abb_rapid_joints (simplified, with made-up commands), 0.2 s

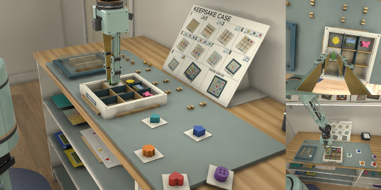R joints 76 26 132 0 22 -36, 167 -527 79, 0 0 -100, -64 -77 0, 31. Torso joints 48. Base. Camera -879 -1059 546, 84 33 -43, 37 -93 0
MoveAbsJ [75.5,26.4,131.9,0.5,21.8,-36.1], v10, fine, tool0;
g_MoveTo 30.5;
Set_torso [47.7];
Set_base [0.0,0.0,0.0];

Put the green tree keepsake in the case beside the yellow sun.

MoveAbsJ [75.5,27.8,132.5,0.6,19.5,-36.3], v100, fine, tool0;
g_MoveTo 21.4;
Set_base [0.1,0.1,0.0];
